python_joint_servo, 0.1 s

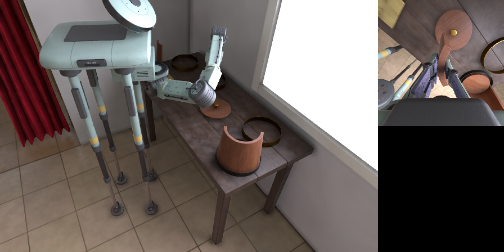R joints 57 107 -56 122 130 -106 8, 524 61 285, -9 4 -99, 93 -36 -10, 13. Torso joints 599. Base. Camera 293 -1200 1103, 7 72 -69, 100 -8 1
arm.servo_j([0.998, 1.873, -0.977, 2.127, 2.271, -1.856, 0.145])
arm.gripper.move(0.013)
torso.move(0.599)
base.move(0.000, 0.000, 0.000)

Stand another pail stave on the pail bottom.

arm.servo_j([1.178, 1.877, -0.996, 2.121, 2.261, -1.855, 0.038])
arm.gripper.move(0.000)
